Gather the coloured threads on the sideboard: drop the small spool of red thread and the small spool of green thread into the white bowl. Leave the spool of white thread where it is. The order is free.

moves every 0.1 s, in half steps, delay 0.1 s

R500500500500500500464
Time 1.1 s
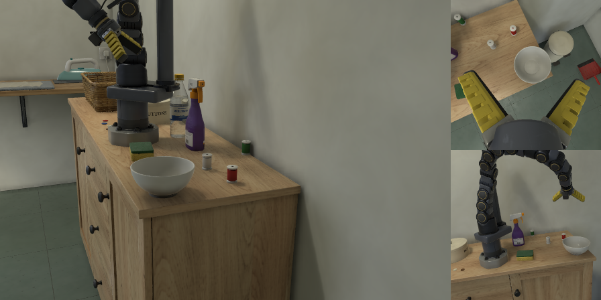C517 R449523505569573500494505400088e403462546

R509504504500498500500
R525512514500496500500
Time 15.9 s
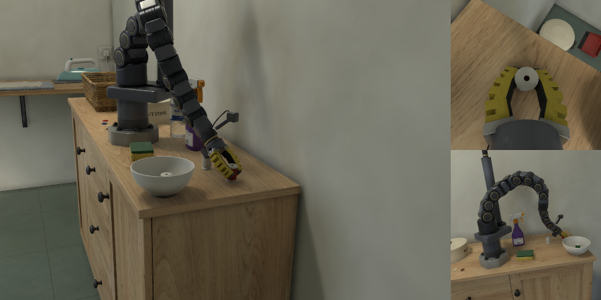C517 R507594518557569456439500421016e460514536

R498460499
R490432498502504501500
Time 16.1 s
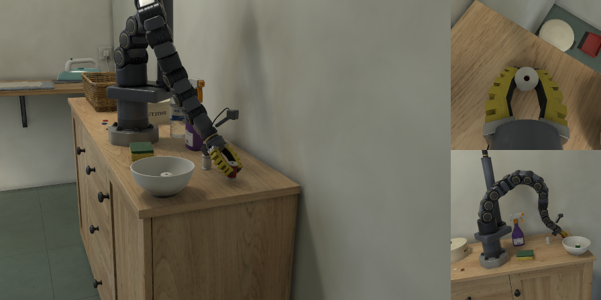C517 R507591518557569456439500421016e459513536

R477412493502510501500e478412514
R455414488503514504500
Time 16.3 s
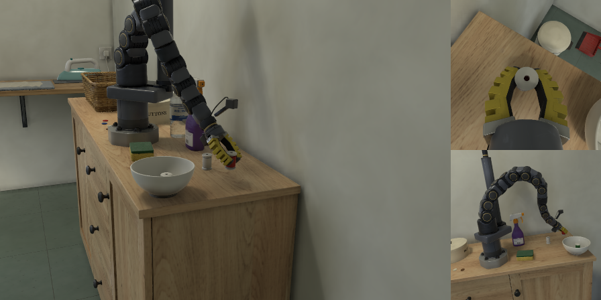C517 R505583518556569455437501422016e457506536

R432428479503520504500
R414454475505524503500
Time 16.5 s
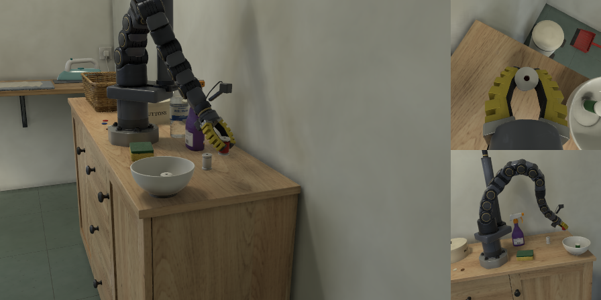C517 R500574516552570452432500426016e454496538

R404474470505524504500
R397496470503524504500e435484496
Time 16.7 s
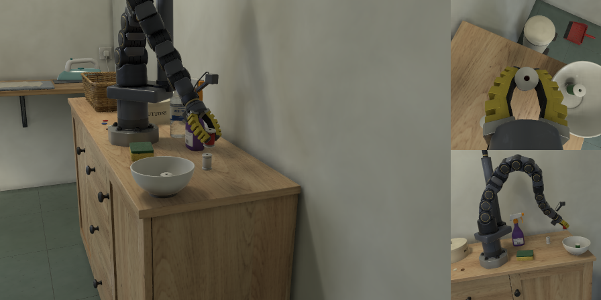C517 R490569513547572449426501433016e447490539

R397506470503522504500
R407516472503520504500
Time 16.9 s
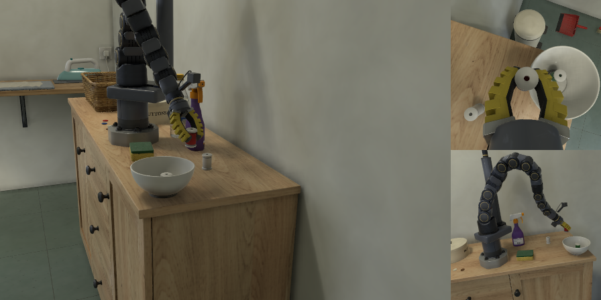C517 R481569511543572446422500438016e439488539

R419520475503518504500
R440518481502512501500
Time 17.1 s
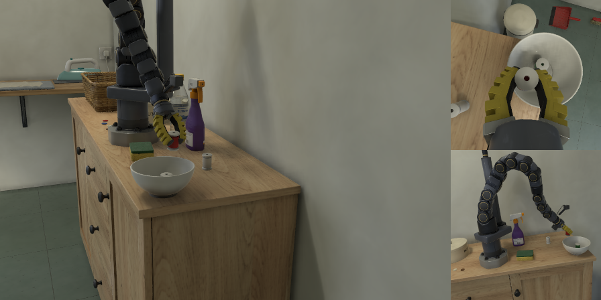C517 R469571507537574444416500445016e432489538

R461514488502508501500
R482508496
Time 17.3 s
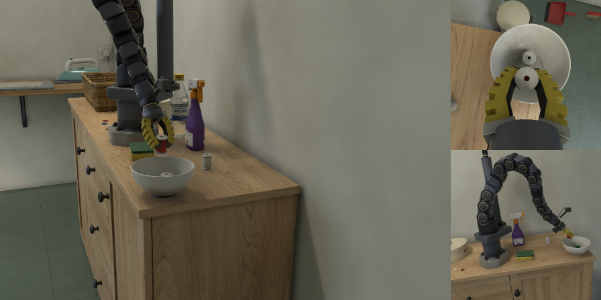C517 R463573505535574443414500449016e427491537

hold
hold
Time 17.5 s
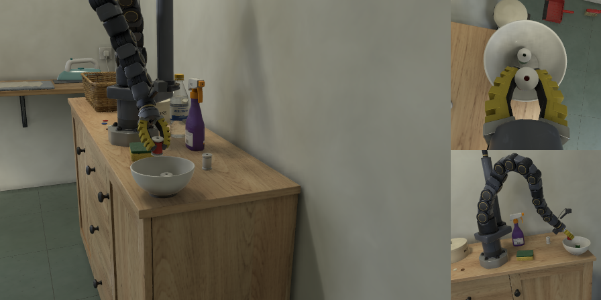C517 R462574505534575443414500450016e425491536

hold
R502516496
R503532493
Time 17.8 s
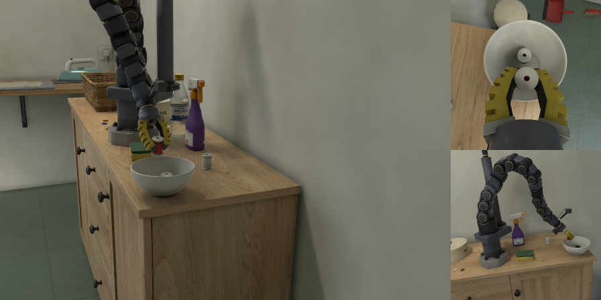C517 R462574505534575443414500450016e425491536

R507546490
R508552488e515550478
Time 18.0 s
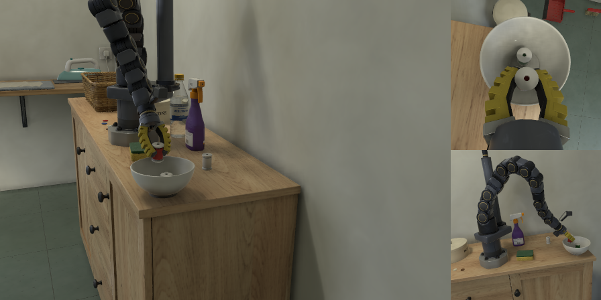C517 R462578504534575443414500450016e425495535

R507552490
R505544489497500501500
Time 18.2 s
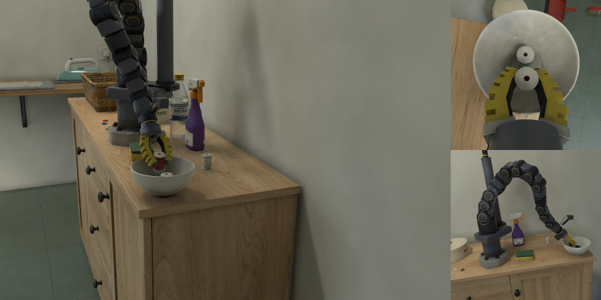C517 R463584503534575443414500449016e426500532

R502532492
R502518496
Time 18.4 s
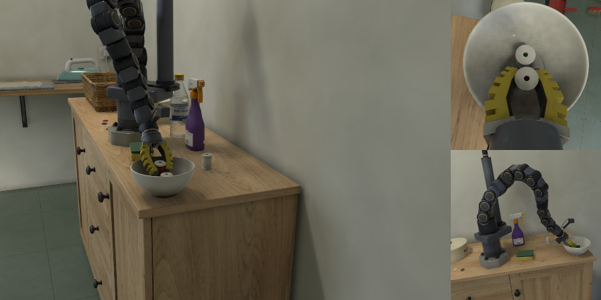C517 R464589502533574442414499449016e428505531

R501508498
hold
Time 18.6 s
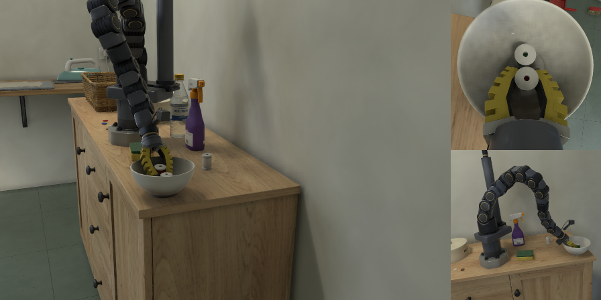C517 R464590501533574442414499450016e428508530

hold
hold
R502500501500500500534
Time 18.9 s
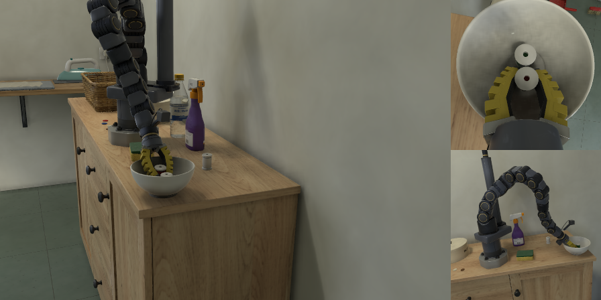C517 R464590501533574442414499449016e428508530

hold
hold
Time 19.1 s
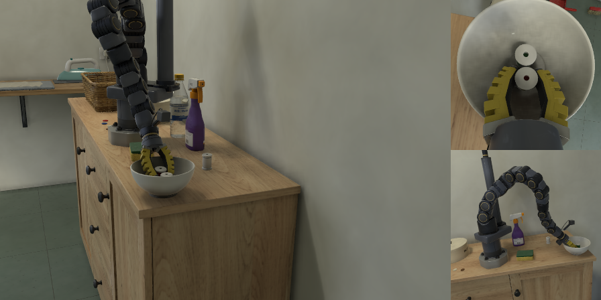C517 R464590501533574442414499449034e428508530

hold
R499492502
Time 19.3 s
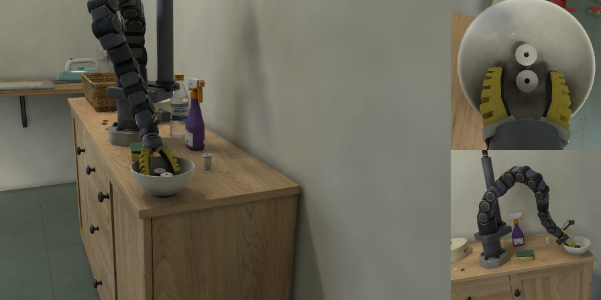C517 R464590501533574442414499450053e428508530

R496476503
R495454506
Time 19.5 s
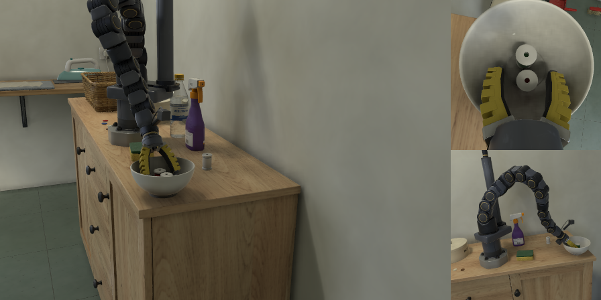C517 R464590501533574442414499449053e428507530

R493430510
R491416514e492418532
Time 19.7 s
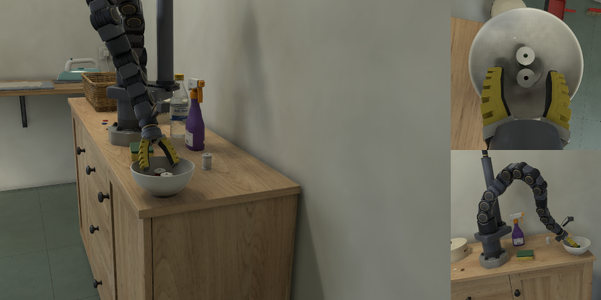C517 R464583503533574442414499449053e427503532

R488414516501502498500e493414539
R490428522
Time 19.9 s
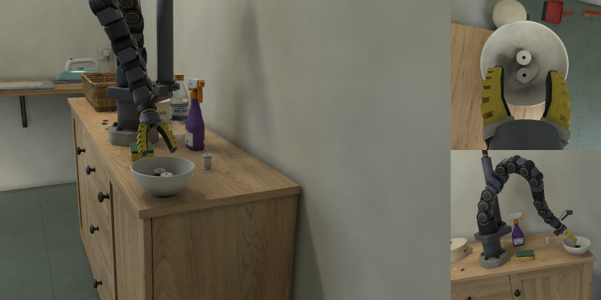C517 R462574504533574442414499450053e426494535

R491448515
R494470508
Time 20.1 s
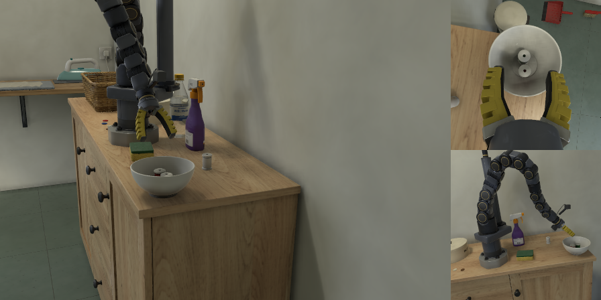C517 R461566506533574442413500450053e425486539

R498488504
hold
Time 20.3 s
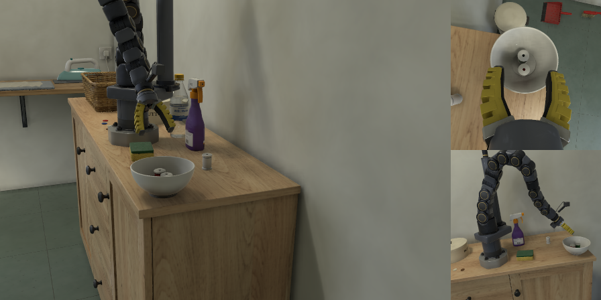C517 R461564507533574442413500450053e424482542

hold
hold
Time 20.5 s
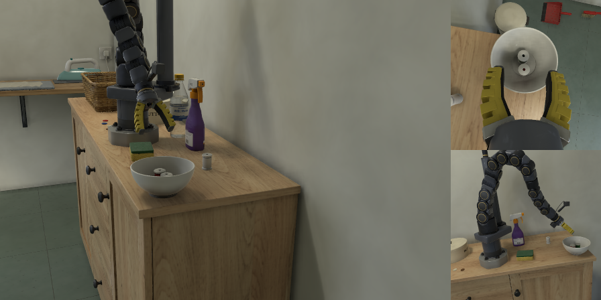C517 R461564507533574442413500450053e424482542

hold
hold
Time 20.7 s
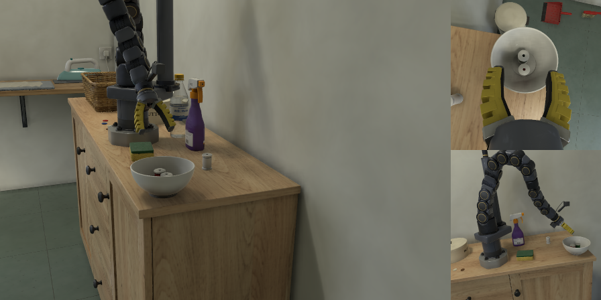C517 R461564507533574442413500450053e424482542

hold
hold
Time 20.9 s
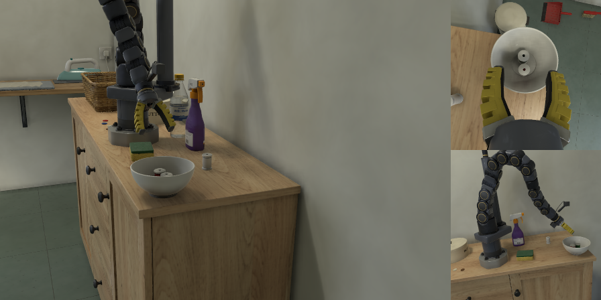C517 R461564507533574442413500450053e424482542

hold
hold
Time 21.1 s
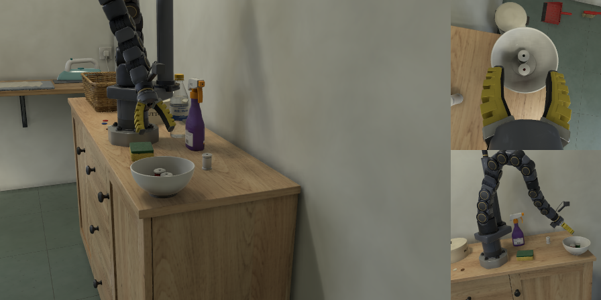C517 R461564507533574442413500450053e424482542

done
